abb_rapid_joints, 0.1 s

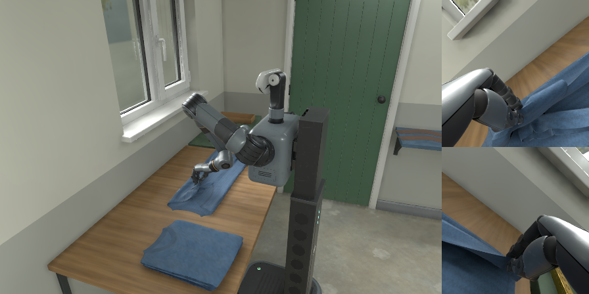R joints -13 67 -10 105 30 -15 34, 565 -444 48, 42 5 -91, 90 9 42, 0, tips 16 36 124, 24 51 125, 6 52 126, -13 47 121. L joints 121 22 -121 123 -132 75 -33, 446 24 81, 32 4 -95, -94 -9 -32, 0, tips 15 -38 124, 24 -52 125, 6 -51 126, -13 -47 121. Torso joints 632. Base. Camera -300 1207 895, 42 -81 -41, -90 -44 -3
T_ROB_R: MoveAbsJ [-13.4,66.7,-10.2,105.4,30.3,-15.4,34.4], vmax, fine, tool0;
T_ROB_R: g_MoveTo 0.0;
T_ROB_R: Set_thumb [16.3,36.2,124.2];
T_ROB_R: Set_index [23.8,50.7,125.0];
T_ROB_R: Set_middle [5.6,52.3,126.2];
T_ROB_R: Set_ring [-12.6,47.2,121.3];
T_ROB_L: MoveAbsJ [121.4,21.9,-121.5,122.8,-132.2,74.6,-33.0], vmax, fine, tool0;
T_ROB_L: g_MoveTo 0.0;
T_ROB_L: Set_thumb [15.4,-38.3,124.1];
T_ROB_L: Set_index [23.9,-51.8,125.3];
T_ROB_L: Set_middle [5.6,-50.8,125.7];
T_ROB_L: Set_ring [-12.6,-47.4,120.9];
Set_torso [631.5];
Set_base [0.0,0.0,0.0];

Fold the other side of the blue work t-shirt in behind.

T_ROB_R: MoveAbsJ [-14.7,63.6,-9.0,104.7,28.0,-13.1,33.4], vmax, fine, tool0;
T_ROB_R: Set_thumb [21.3,71.5,106.9];
T_ROB_R: Set_index [21.8,29.0,114.1];
T_ROB_R: Set_middle [5.6,39.5,118.4];
T_ROB_R: Set_ring [-12.1,47.1,121.3];
T_ROB_L: MoveAbsJ [118.2,17.5,-122.1,121.8,-134.7,78.7,-29.1], vmax, fine, tool0;
T_ROB_L: Set_thumb [21.1,-73.5,106.8];
T_ROB_L: Set_index [21.9,-29.9,114.4];
T_ROB_L: Set_middle [5.6,-38.7,118.6];
T_ROB_L: Set_ring [-13.0,-47.3,120.9];
Set_base [0.2,0.0,0.0];
